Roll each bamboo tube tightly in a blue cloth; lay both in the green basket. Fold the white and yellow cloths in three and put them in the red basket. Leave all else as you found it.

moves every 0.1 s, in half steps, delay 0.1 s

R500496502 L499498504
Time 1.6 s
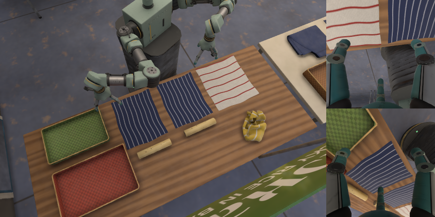C568 R417758364500600500569500573142t500418647i571541647m429541647e484710377 L565746438500600500431500427142t500582647i571459647m429459647e595693502

B504501500
B515505500
R502498502 B527509500
B534512499
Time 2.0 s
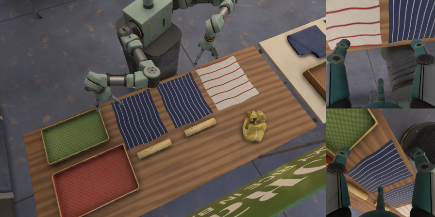C568 R419757363501600500569499573142t500418647i571541647m429541647e486710377 L567745438501600500431501427142t500582647i571459647m429459647e597693501

B532511500
B522508500
hold
hold
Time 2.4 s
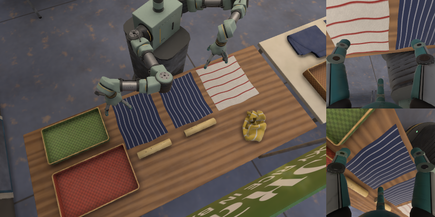C568 R433758357499600501569500573142t500418647i571541647m429541647e497711371 L581747431499600501432500427142t500582647i571459647m429459647e609693496

hold
hold
hold
hold
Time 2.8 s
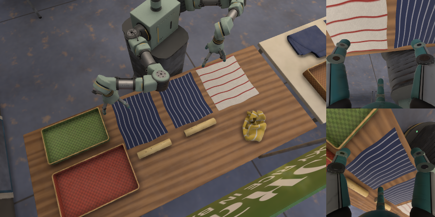C568 R429758358501600500569499572142t500418647i571541647m429541647e497710371 L577746433500600500431500427142t500582647i571459647m429459647e609693496

hold
hold
hold
R500498502 L499498504
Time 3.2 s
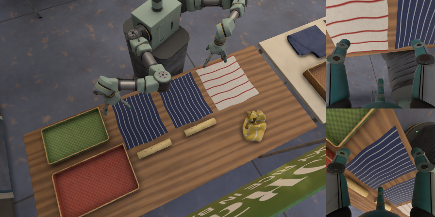C568 R430758358500600500569500573142t500418647i571541647m429541647e497710371 L578746432500600500432500427142t500582647i571459647m429459647e609693495

R504500499
R507500497e509504504
Re509502504
R502498500
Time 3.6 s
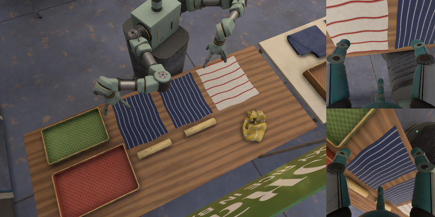C568 R431758357500600500569500573142t500418647i571541647m429541647e497711371 L579746432500600500431500427142t500582647i571459647m429459647e609693496

R500498502500500500500
hold
hold
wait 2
R501494504
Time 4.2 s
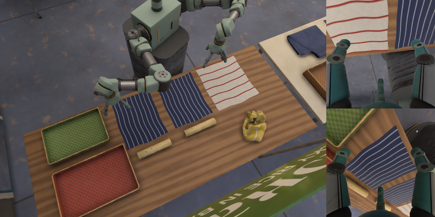C568 R431758357500600501569499573142t500418647i571541647m429541647e498710372 L579746432500600500431500427142t500582647i571459647m429459647e609693496

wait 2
R501494504
hold
R499496504
hold
